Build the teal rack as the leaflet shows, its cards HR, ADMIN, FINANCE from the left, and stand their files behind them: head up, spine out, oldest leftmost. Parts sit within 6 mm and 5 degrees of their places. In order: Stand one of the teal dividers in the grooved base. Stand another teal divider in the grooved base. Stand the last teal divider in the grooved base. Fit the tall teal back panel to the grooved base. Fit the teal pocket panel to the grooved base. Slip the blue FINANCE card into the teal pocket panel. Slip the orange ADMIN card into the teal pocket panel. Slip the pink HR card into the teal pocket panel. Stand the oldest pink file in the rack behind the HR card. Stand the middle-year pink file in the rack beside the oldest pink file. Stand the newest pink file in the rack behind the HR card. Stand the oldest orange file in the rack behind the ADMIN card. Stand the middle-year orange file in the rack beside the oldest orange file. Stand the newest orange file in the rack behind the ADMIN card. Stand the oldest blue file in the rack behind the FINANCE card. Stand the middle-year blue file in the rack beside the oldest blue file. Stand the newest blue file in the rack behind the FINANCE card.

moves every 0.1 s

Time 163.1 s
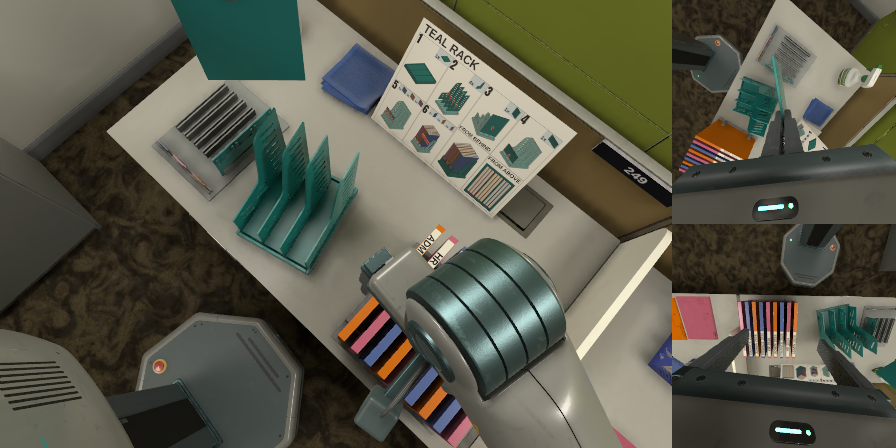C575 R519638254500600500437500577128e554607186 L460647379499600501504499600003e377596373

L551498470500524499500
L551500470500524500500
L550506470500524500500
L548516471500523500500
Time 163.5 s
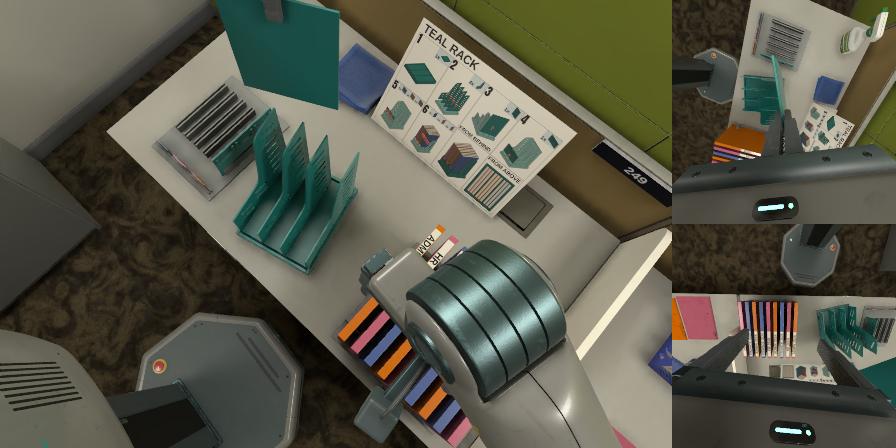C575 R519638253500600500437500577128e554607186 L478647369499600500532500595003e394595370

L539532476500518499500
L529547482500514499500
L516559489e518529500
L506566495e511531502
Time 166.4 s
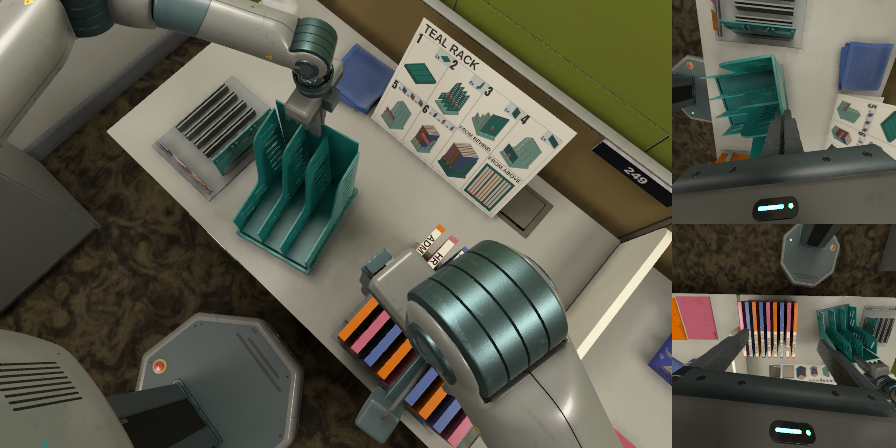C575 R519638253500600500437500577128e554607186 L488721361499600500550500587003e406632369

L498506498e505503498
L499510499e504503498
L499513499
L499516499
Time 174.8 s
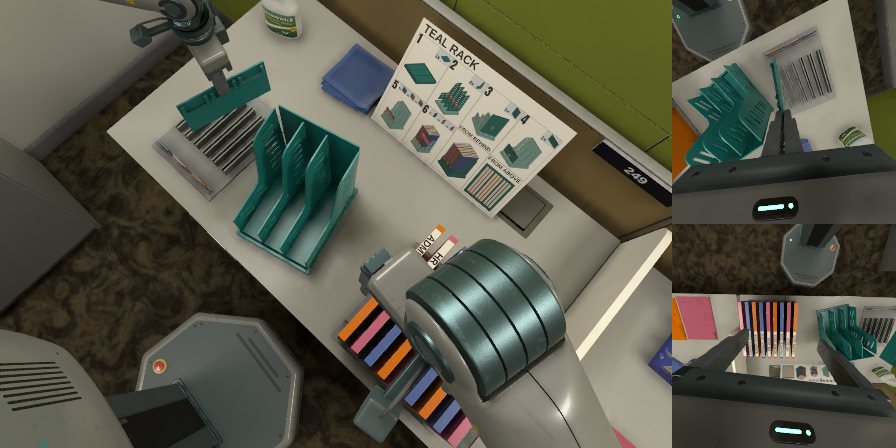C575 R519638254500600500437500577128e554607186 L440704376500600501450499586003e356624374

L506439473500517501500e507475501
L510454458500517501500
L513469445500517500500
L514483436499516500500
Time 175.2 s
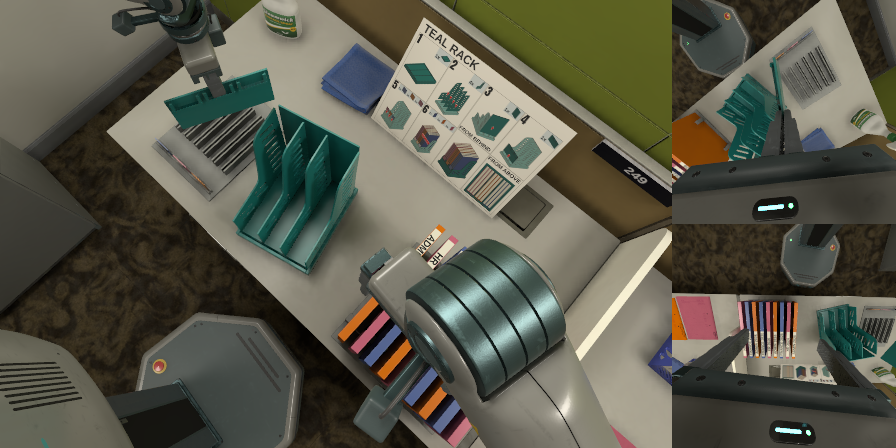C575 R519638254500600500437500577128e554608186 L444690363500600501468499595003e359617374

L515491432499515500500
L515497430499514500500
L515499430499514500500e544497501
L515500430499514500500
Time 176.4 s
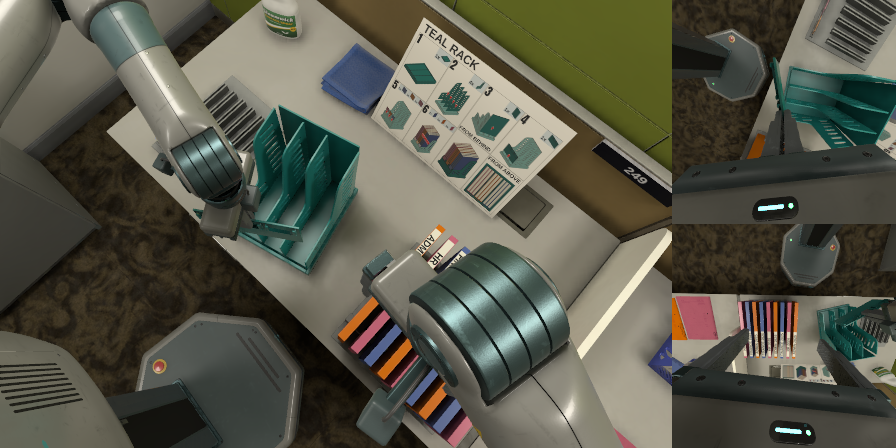C575 R520638253500600500437500577128e554607186 L457704306499600501518499598003e404625370

L499568496499515500500
L498568499500514499500e500541494
L498569499500514499500e500538493
L499568500500514499500
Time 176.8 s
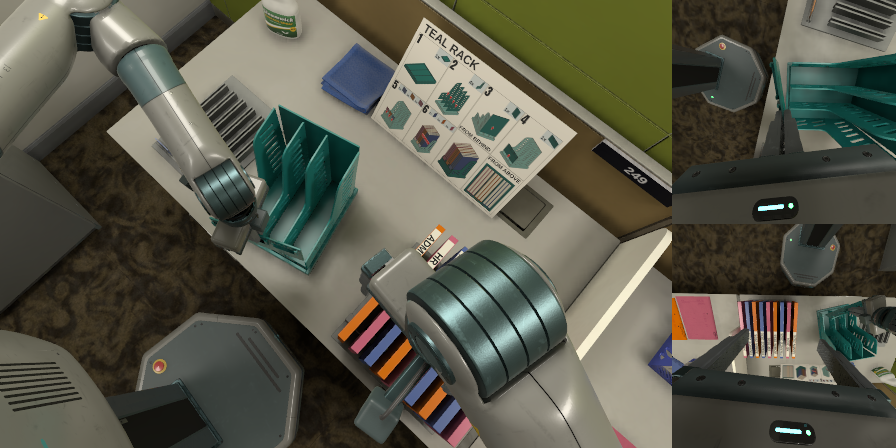C575 R519638253500600500437500577128e554607186 L457730305499600500536500593003e405639368

L499568500500514499500
L500563502500512499500
L500555504501509499500
L502540506501506499500
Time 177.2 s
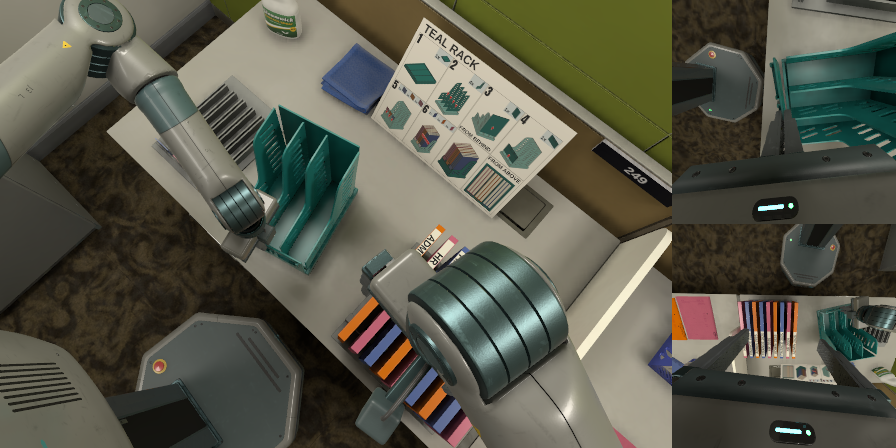C575 R519638253500600500437500577128e554607186 L457748306500600500547500588003e405651365

L502526506e502510496
L502513505500501500500
hold
hold
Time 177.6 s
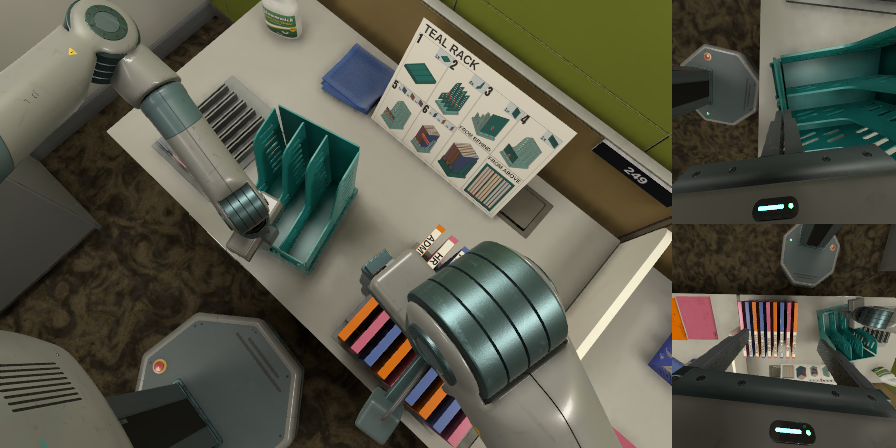C575 R519638253500600500437500577128e554607186 L458756307500600500550500587003e405654364

hold
hold
hold
hold
L498499500
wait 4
L501500502
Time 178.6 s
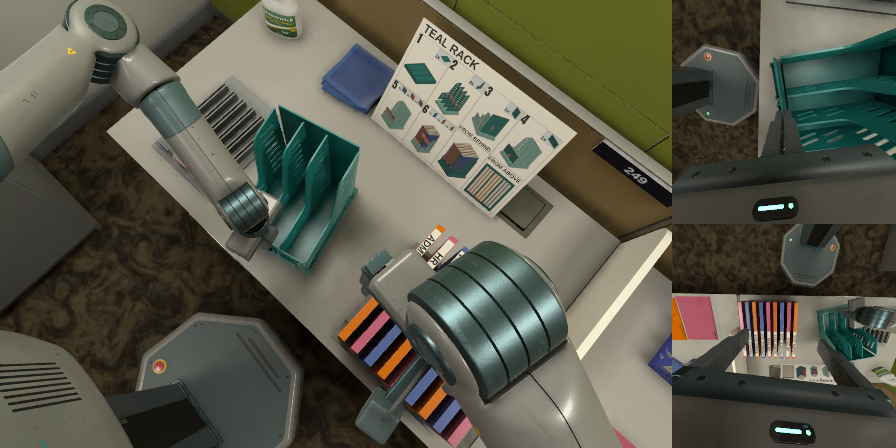C575 R519638253500600500437500577128e554607186 L458756308500600500550500587003e405654364

L502501505
L502502506
L501502505
L501503503501500499500
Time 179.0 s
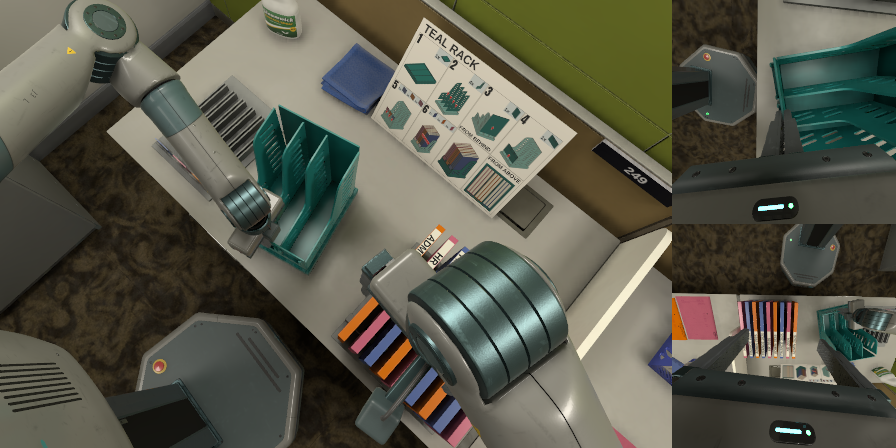C575 R519638253500600500437500577128e554607186 L459756309500600500550500587003e404654364

L500505502
L500507501
L499510500
L499514499
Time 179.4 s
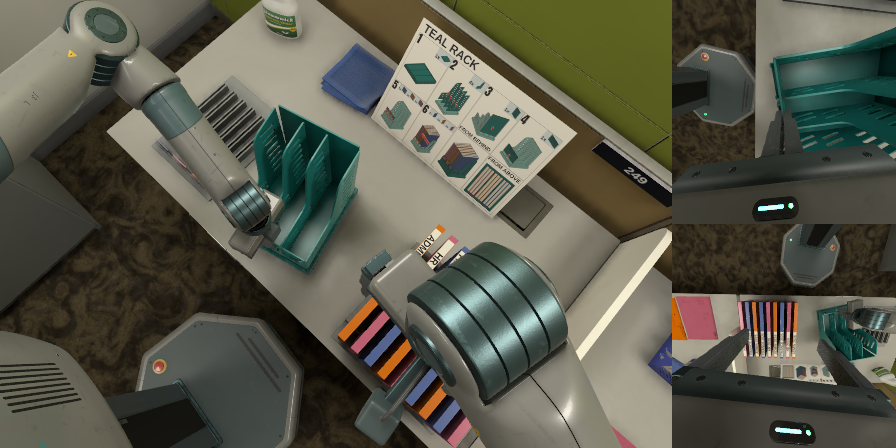C575 R519638253500600500437500577128e554607186 L459759309500600500550500587003e404655363

L499516499
L499513499
L500506499500500500500
hold
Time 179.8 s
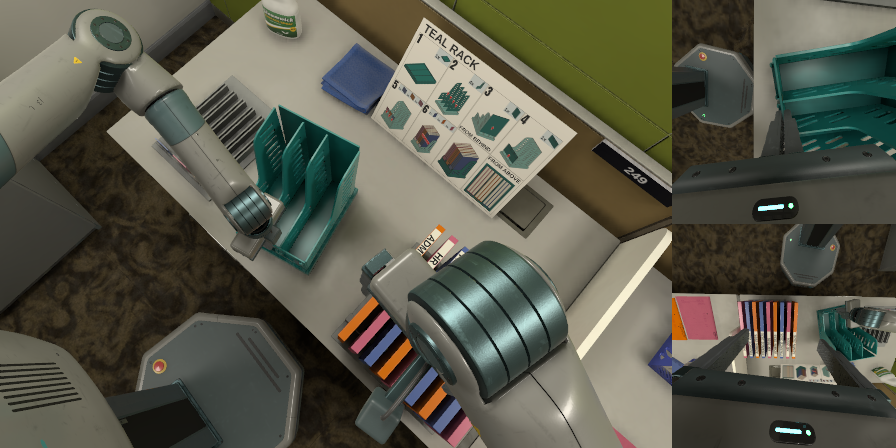C575 R519638253500600500437500577128e554607186 L459763309500600500550500587003e404658362

hold
hold
L499500499500500500521
hold
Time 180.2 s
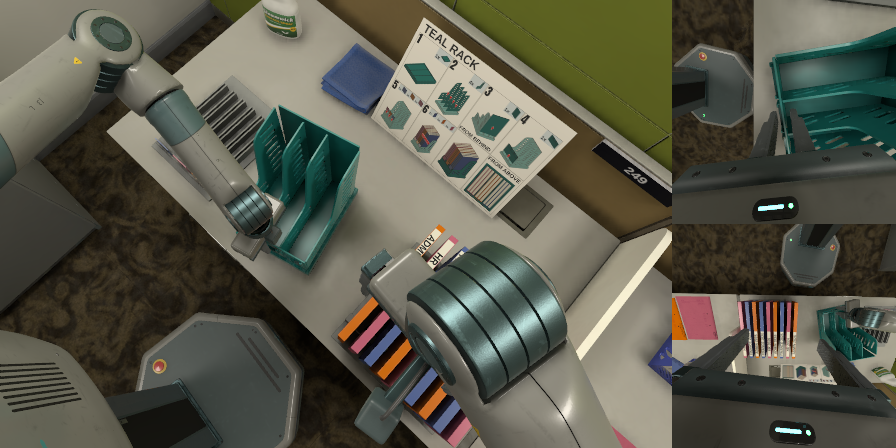C575 R519638253500600500437500577128e554607186 L459763309500600500550500587024e404658362

hold
L499499500
hold
hold
L499491499500500500496
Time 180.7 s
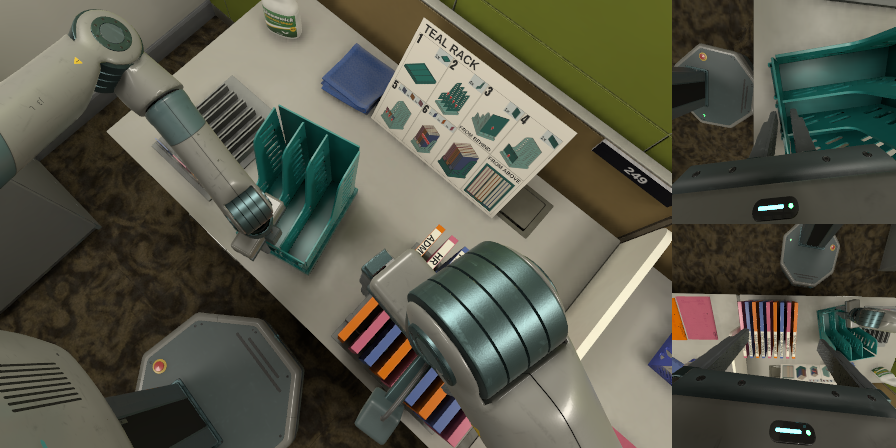C575 R519638253500600500437500577128e554607186 L459763309500600500550500587022e404658362

L499483499
L499472499
L497467502
L490473508500501500500e490479511
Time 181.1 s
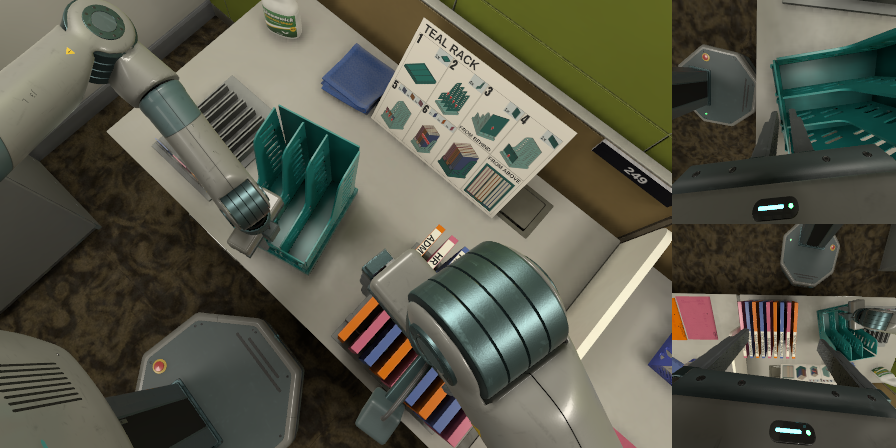C575 R519638253500600500437500577128e554607186 L458755310500600500550500587020e404654364

L480483516500502500500
L468493528500503500500
L458497538500504500500
L452499544500504500500e441482516
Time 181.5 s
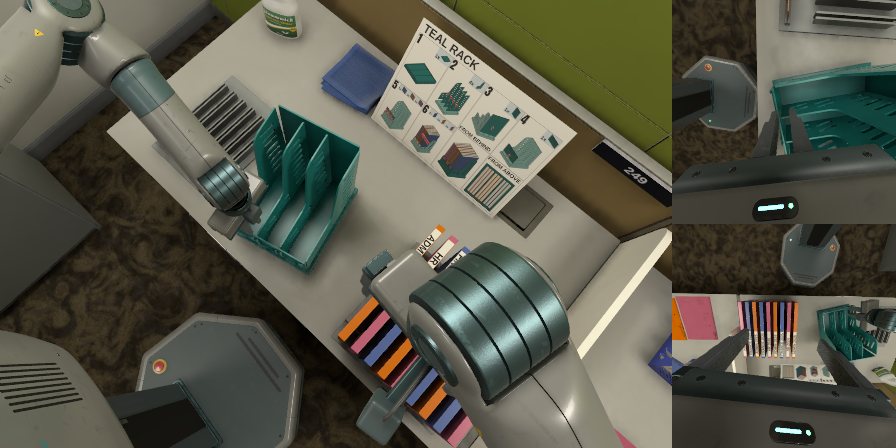C575 R519638253500600500437500577128e554607186 L448752319500600500553500585020e393649369

L449499546500505500500e438479514
L448500546500505500500e438479510
L448499546500504500500e437480506
L448499546500504500500e437479503
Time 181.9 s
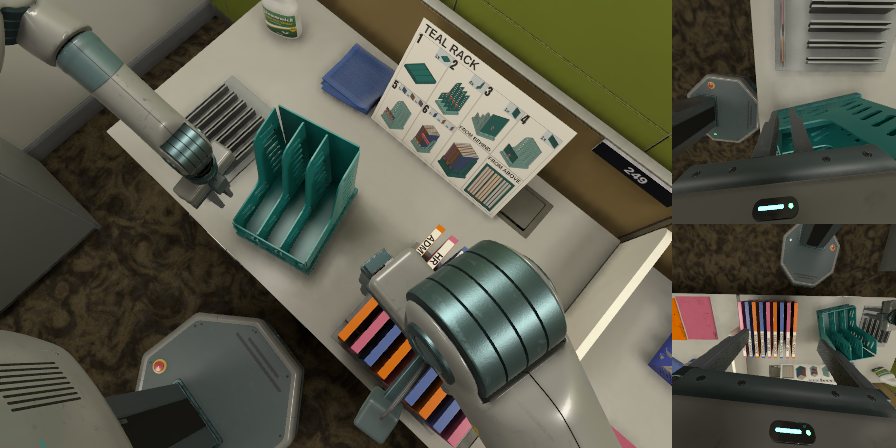C575 R519638253500600500437500577128e554607186 L433752333501600500557500582020e371642373

L448499546500504501500
L448499546500504501500
L449500546500504500500
L449503546500504500500
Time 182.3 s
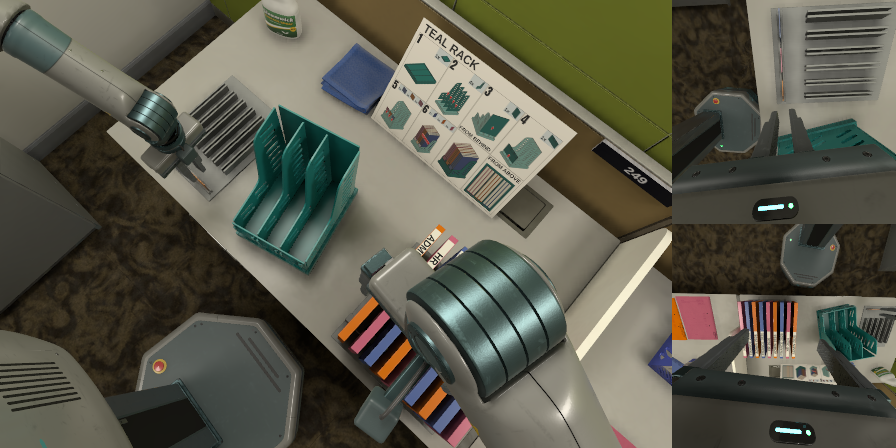C575 R519638254500600500437500577128e554607186 L414752351500600500561500579020e350636372

L449508545500505500500
L451514545501505500500e465490491
L451519544501505501500
L453522543501504501500
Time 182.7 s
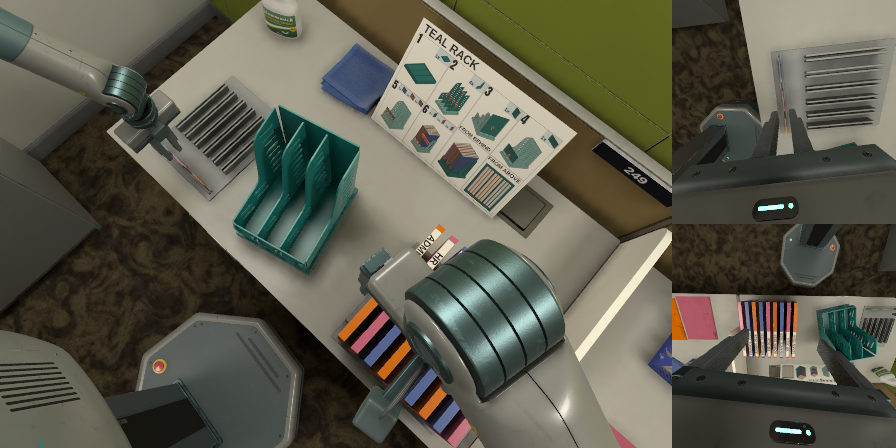C575 R519638254500600500437500577128e554607186 L397757366500600500566500575020e336632368

L455524541500504500500
L462526534500503500500e488509494
L471526525
L483523514501502500500
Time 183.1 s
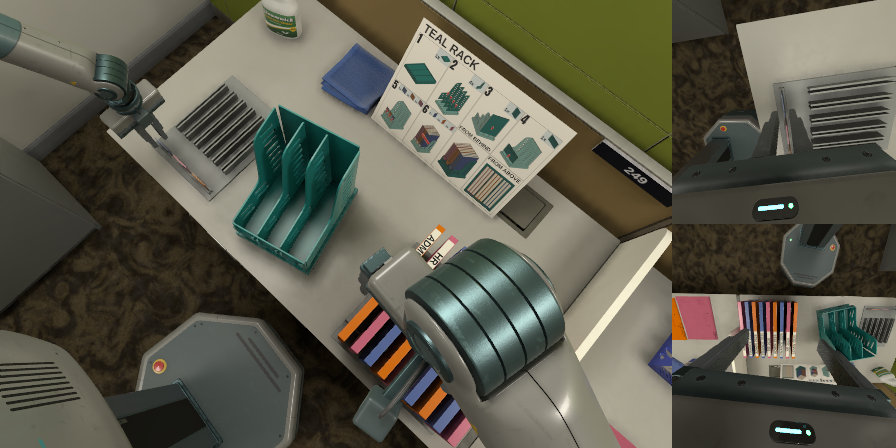C575 R519638254500600500437500577128e554607186 L385766377500600499568501573020e331634366

L492518506
L498511501
hold
hold
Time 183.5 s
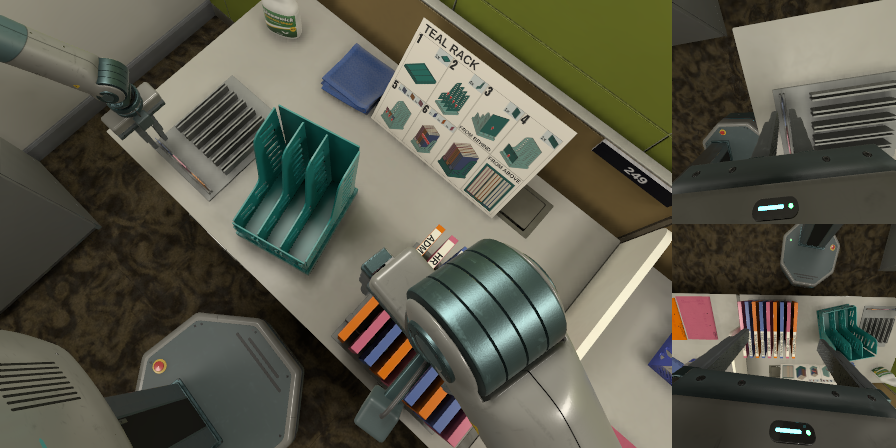C575 R519638254500600500437500577128e554607186 L384770378500600499569501572020e332636366

hold
hold
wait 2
L501499498
hold
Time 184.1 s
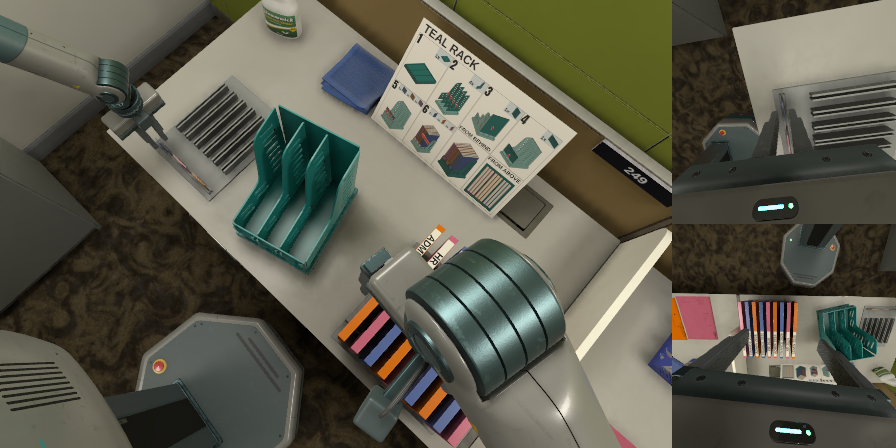C575 R519638254500600500437500577128e554607186 L384771378500600500569500573020e332636366

hold
hold
L500505498
L500511497500499500500
L500515497
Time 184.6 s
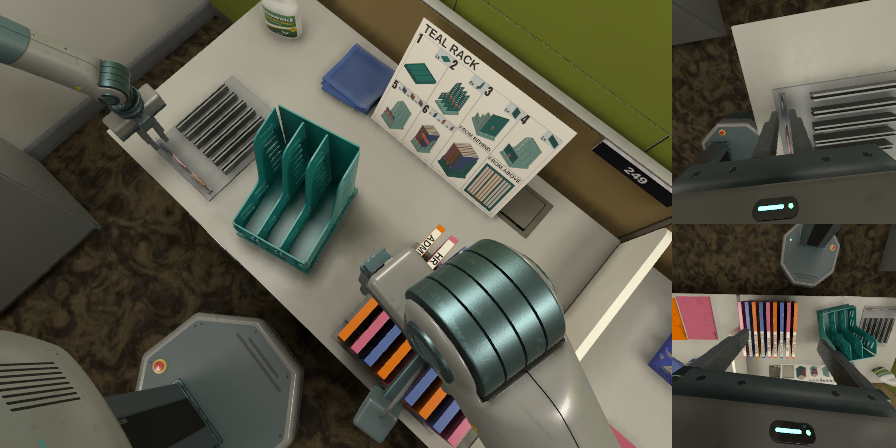C575 R519638254500600500437500577128e554607186 L385772378500600499569500573020e334637367

L500515498
L500510498
hold
hold
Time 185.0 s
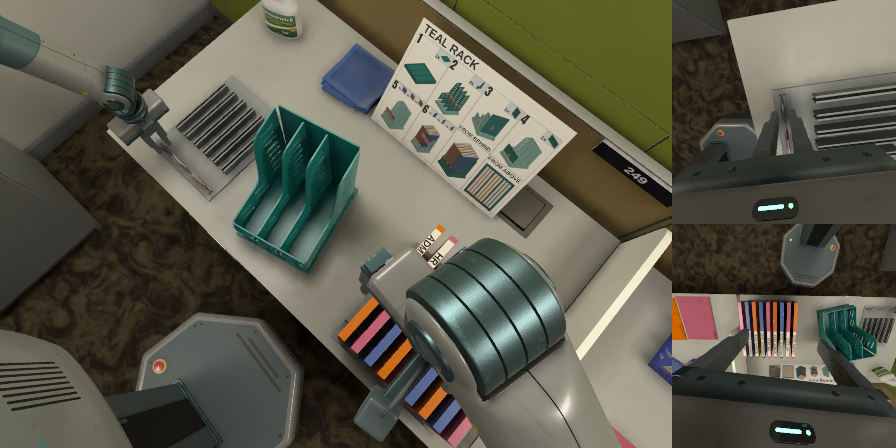C575 R519638254500600500437500577128e554607186 L385776377500600499568501573020e336640367

hold
L500499499501500500480
hold
hold
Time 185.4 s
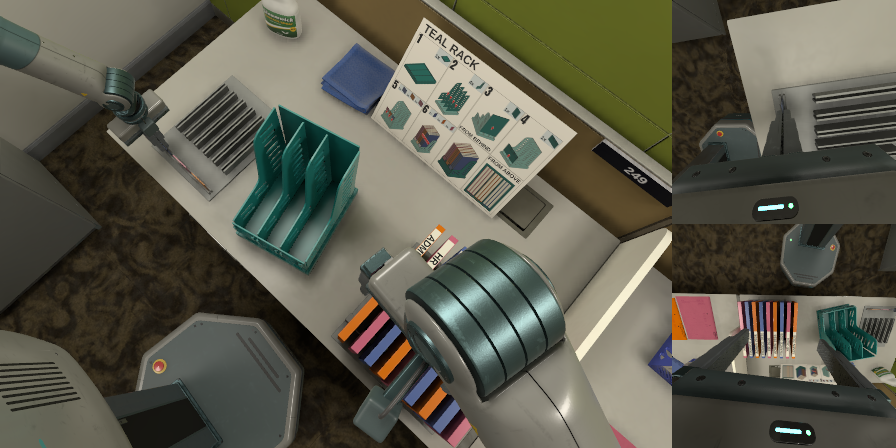C575 R519638254500600500437500577128e554607186 L385777377500600500568500573001e336640367

hold
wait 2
L499491499
L499481499
L499464499
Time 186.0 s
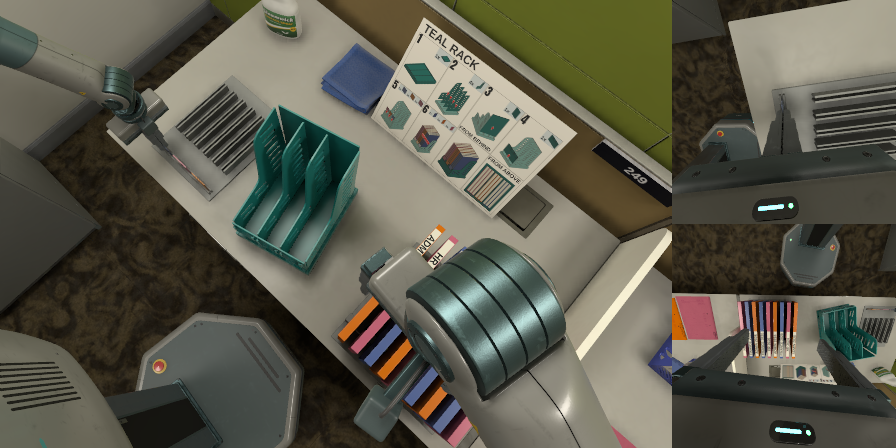C575 R519638254500600500437500577128e554607186 L385775378500600500568500573001e334639367

L500449498
L501438497500499500500
L504436495500497500500
L512445488
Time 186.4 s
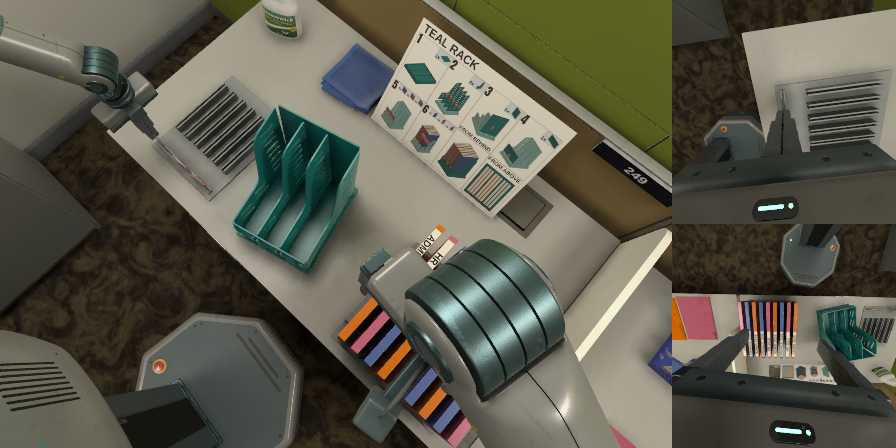C575 R519638254500600500437500577128e554607186 L385759377500600500568500574001e324631364

L523458478499496500500
L535475467e515497508
L544487459500496500500e532502515
L549495455500497500500e543508518
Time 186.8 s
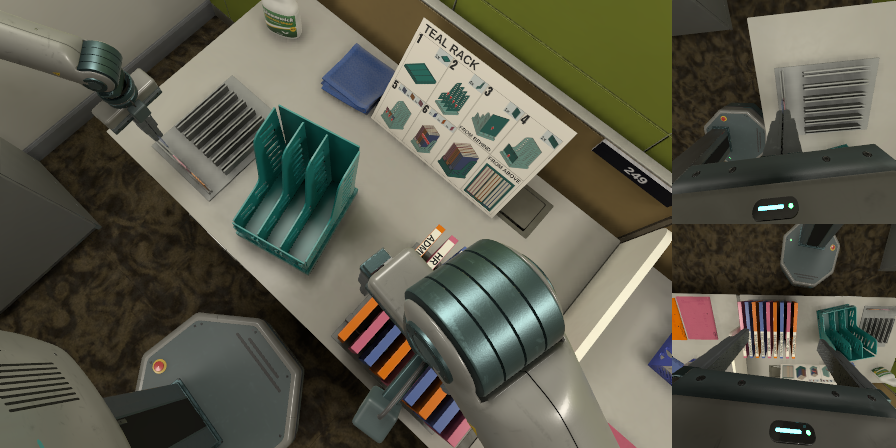C575 R519638254500600500437500577128e554607186 L395746368500600500564500577001e326629364

L550498452500496500500e549512518
L550499451500497500500
L550499451500497500500
L551499451500497500500
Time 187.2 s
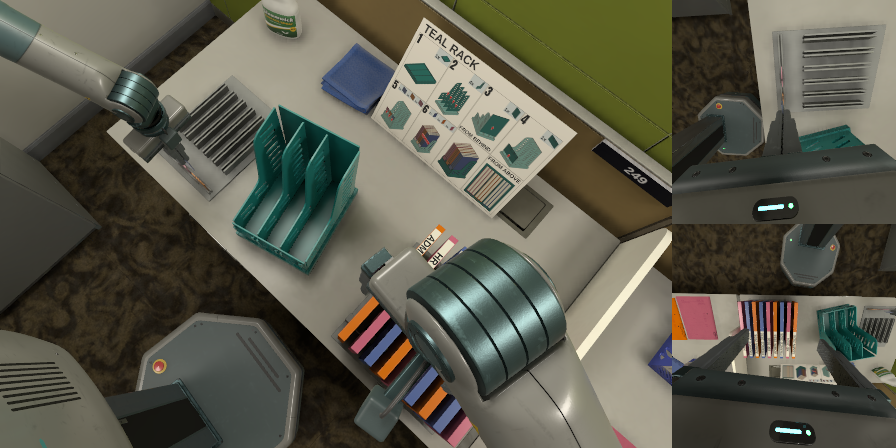C575 R519638254500600500437500577128e554607186 L412746353500600501561500579001e342633370

L551499451500497499500
L551499451500496499500e565518507
L551498452500496499500e567517504
L551498452e570517500
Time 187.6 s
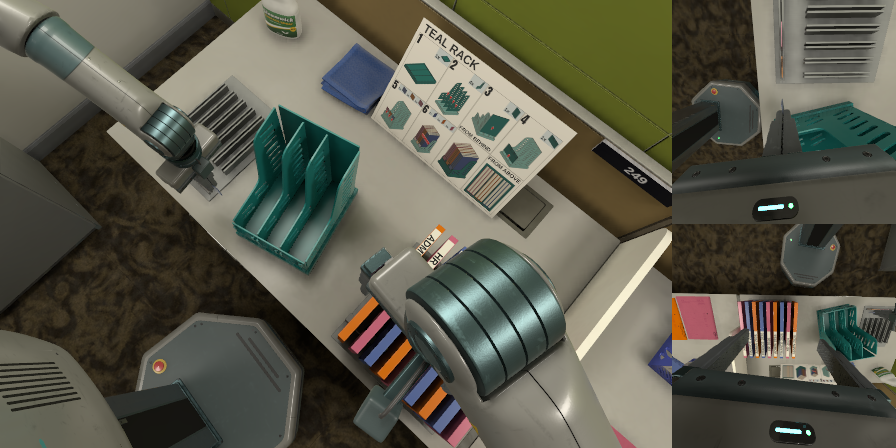C575 R519638254500600500437500577128e554607186 L429746337500600501558499582001e363639373

L550499452500497500500e570519496
L550498452500497500500e569519492
L550497452500496499500e569517488
L550496452500496499500
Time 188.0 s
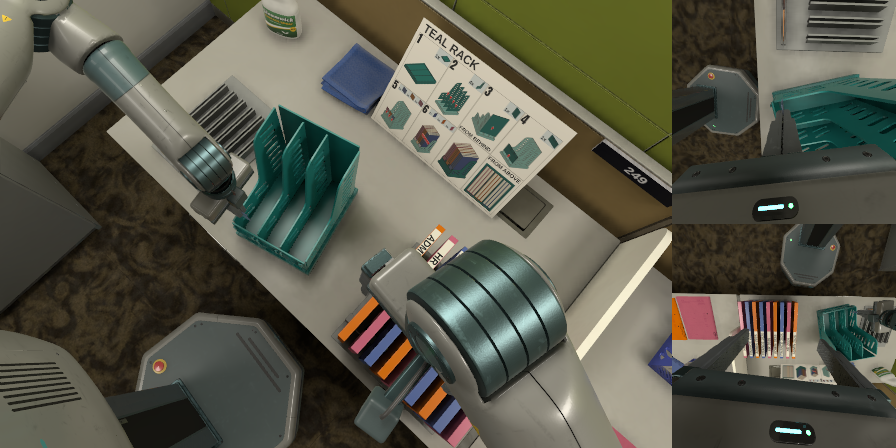C575 R519638253500600500437500577128e554607186 L446745322500600501555499584001e386645371

L550495452500497499500
L550495452500497499500
L548495454500497499500
L541499461500497500500e553510476
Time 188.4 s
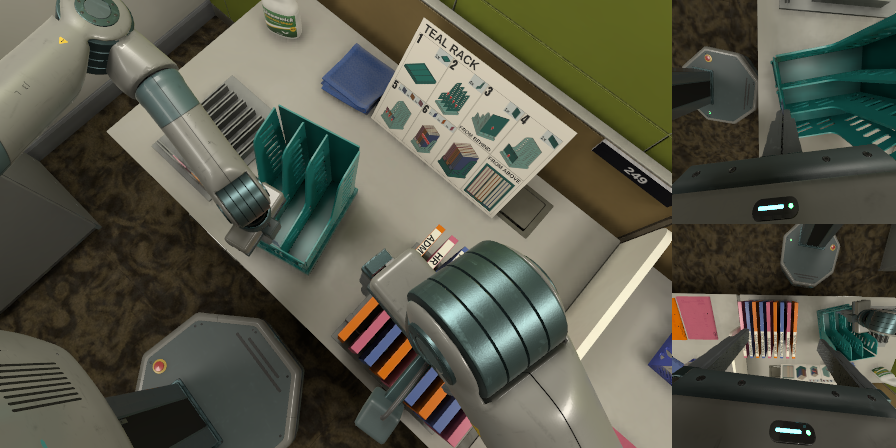C575 R519638253500600500437500577128e554607186 L463744306501600501551499586001e407650364

L533504470
L521508484
L511511494500499499500
hold
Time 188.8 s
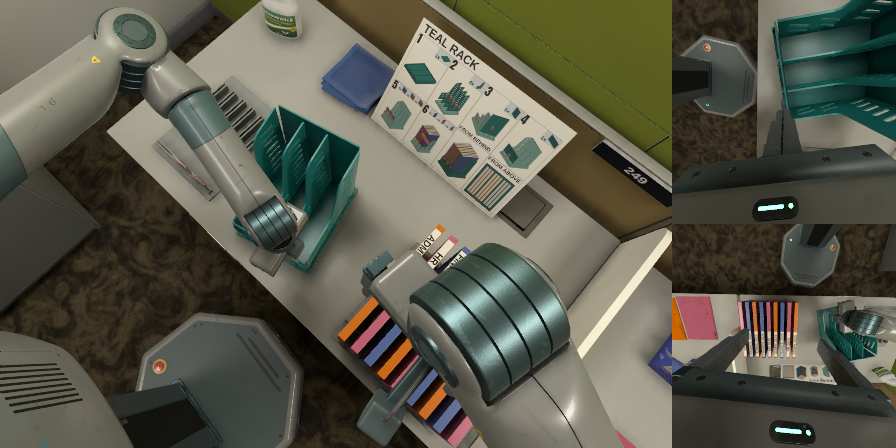C575 R520638253500600500437500577128e554607186 L472746299500600501550499587001e418653358

L500505501
hold
hold
hold
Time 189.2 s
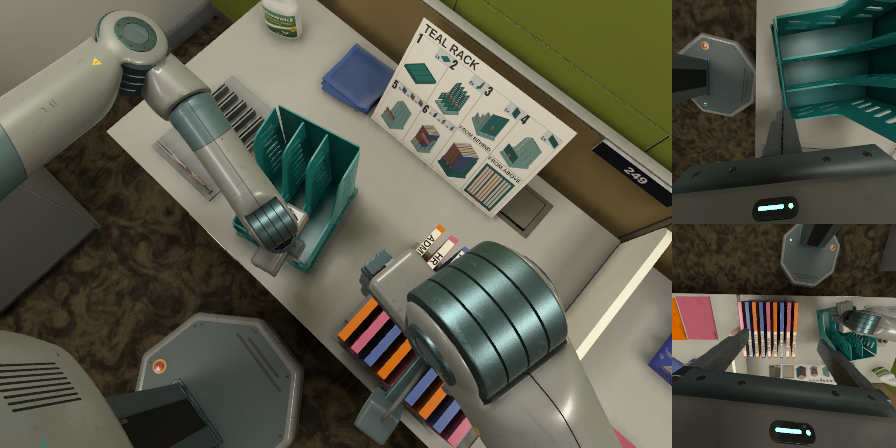C575 R519638253500600500437500577128e554607186 L472748299501600501549499587001e418654358

hold
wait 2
L498499500
hold
hold
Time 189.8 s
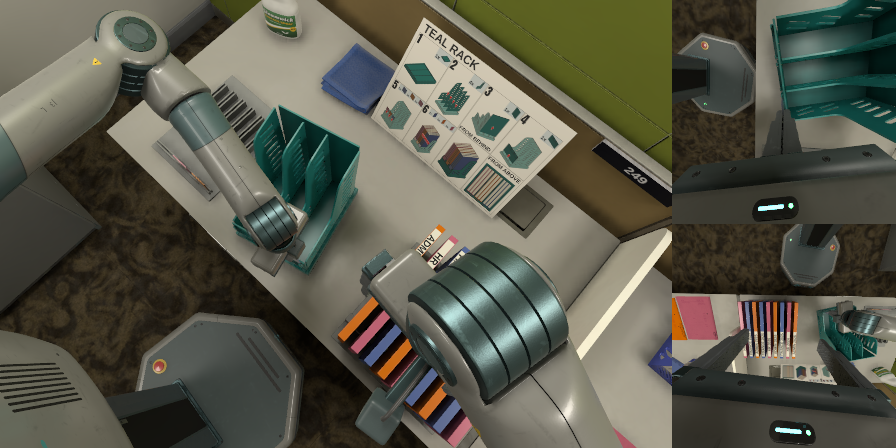C575 R519638253500600500437500577128e554607186 L472748299501600501549498587001e418654358

hold
L498504500
L497508501501500500500
L497510501
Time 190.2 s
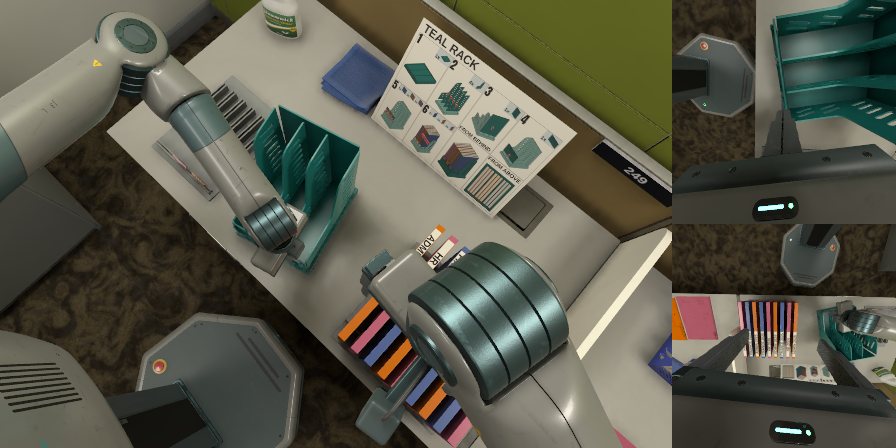C575 R519638253500600500437500577128e554607186 L472750299501600502549498587001e417655358

L499510501
L500510501
L500512501
L499514501
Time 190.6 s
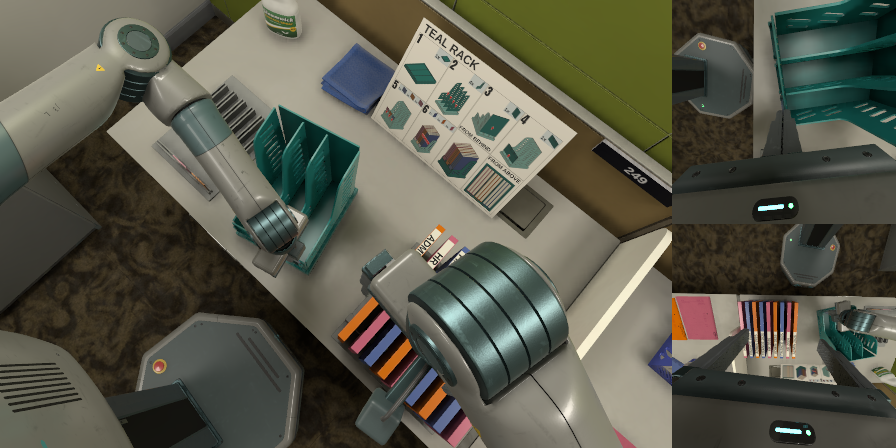C575 R519638253500600500437500577128e554607186 L472753300501600502549498587001e417657357

L499515501
L499511500
hold
hold
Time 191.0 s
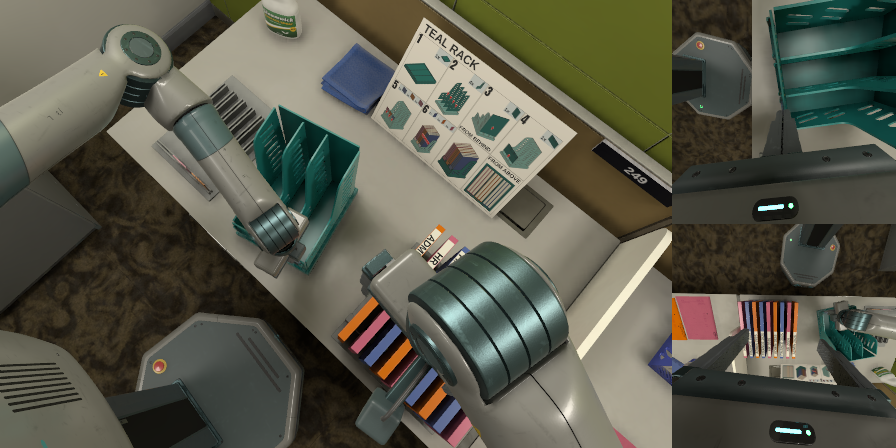C575 R519638253500600500437500577128e554607186 L472757300501600502549498587001e417659356

hold
hold
L499499500500500500519
hold
hold
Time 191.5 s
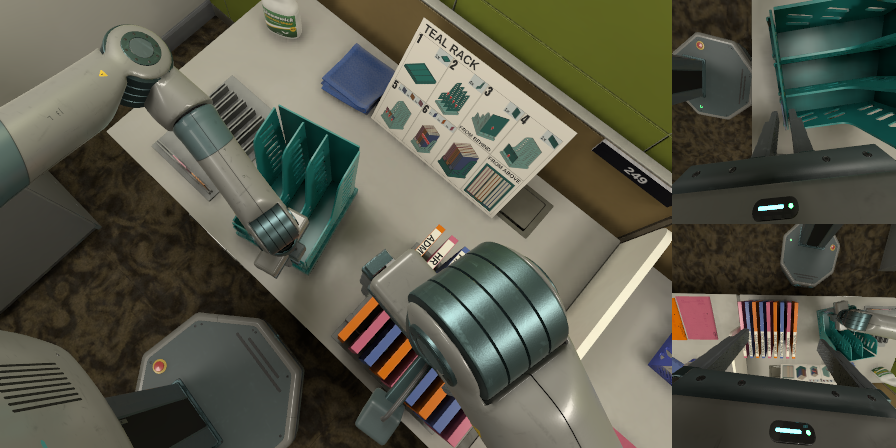C575 R519638253500600500437500577128e554607186 L472757300501600502549498587020e417659356

hold
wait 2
L499492499
L498484500
L493478504500501500500
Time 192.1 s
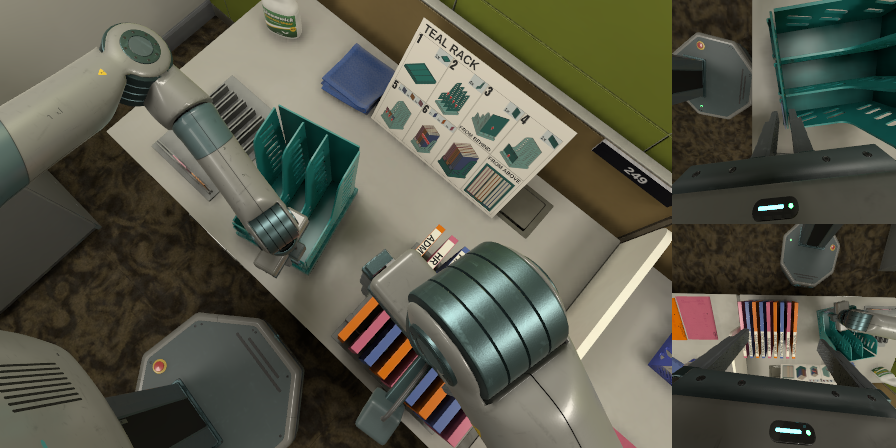C575 R519638253500600500437500577128e554607186 L472755300501600502549498587020e417658357

L485477511
L473480522500503500500e473480520
L462484532500504500500e459478525
L454488540500505500500e447478527
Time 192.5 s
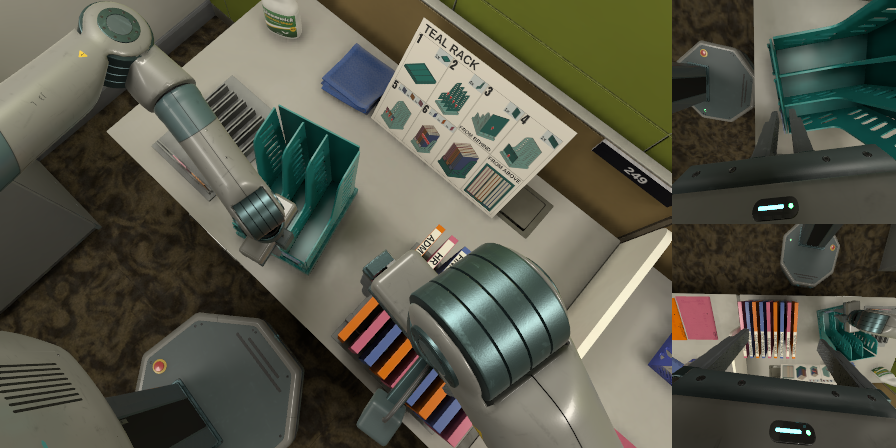C575 R520638253500600500437500577128e554607186 L467749305501600502551498586020e409652363

L449491543499505501500e440479525
L448493544499505501500e436480522
L448495543499505501500e436480518
L448497543500505500500e435480514
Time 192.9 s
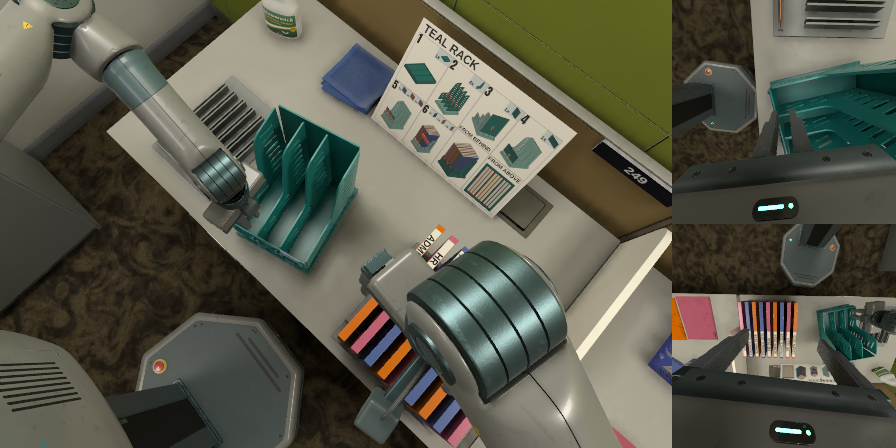C575 R519638253500600500437500577128e554607186 L450746319501600501556499583020e388646371

L448499544500505500500
L448504543500505500500
L449510543500505501500
L452520541500505501500
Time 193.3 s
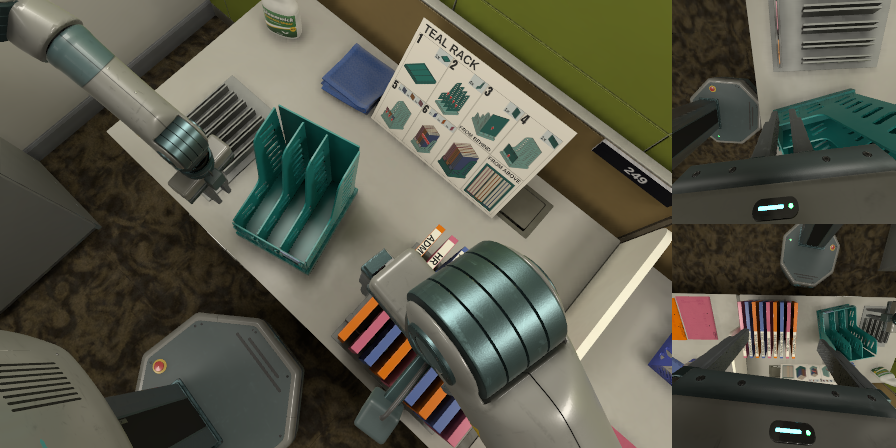C575 R519638253500600500437500577128e554607186 L431747336501600501562499579020e365640373

L455529538500505501500e460498496
L457535536500505500500e467501495
L459538534501505500500e473503495
L466538528501504500500
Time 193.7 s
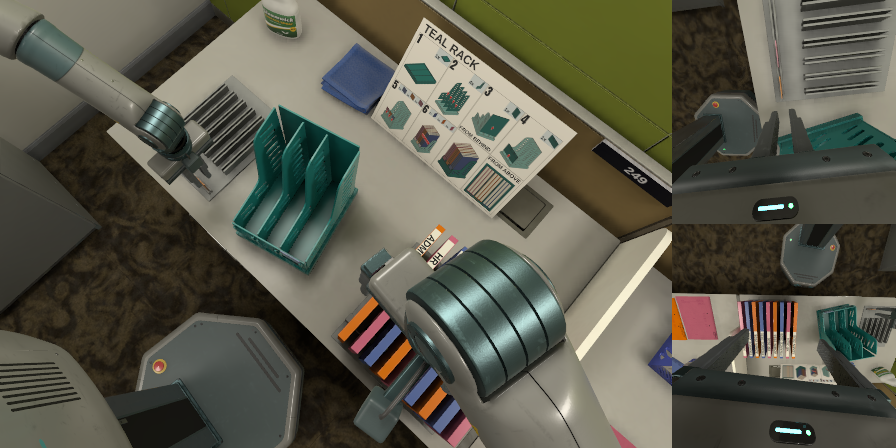C575 R519638254500600500437500577128e554607186 L418756347500600500566500575020e352640371

L474536521500503500500
L485529512500502500500
L493521505
L498512501
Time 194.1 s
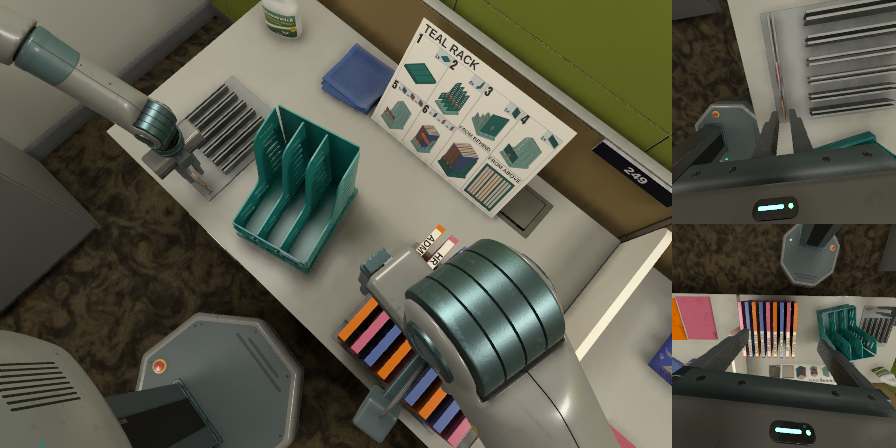C575 R519638254500600500437500577128e554607186 L410768354500600500568500573020e350643370

hold
hold
hold
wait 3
L501499498
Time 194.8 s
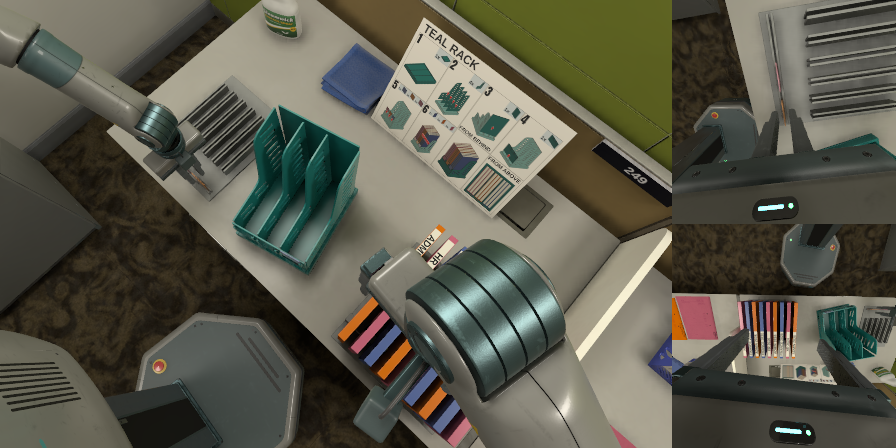C575 R519638254500600500437500577128e554607186 L410771354500600500568500573020e350644370

hold
hold
hold
L500505498
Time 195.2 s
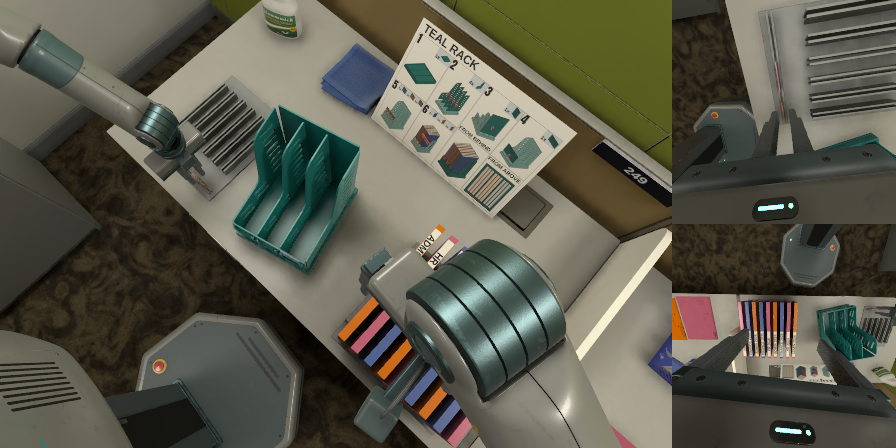C575 R519638254500600500437500577128e554607186 L410771354500600500568500573020e351644370

L499512497
L499516497
L500515498
L500510499
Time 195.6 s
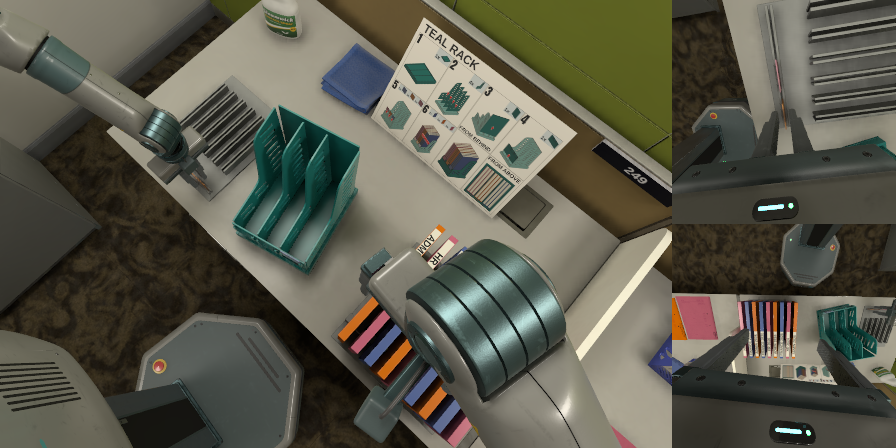C575 R519638254500600500437500577128e554607186 L410775354500600500568500573020e353647370

hold
hold
hold
L500499499501500500480
hold
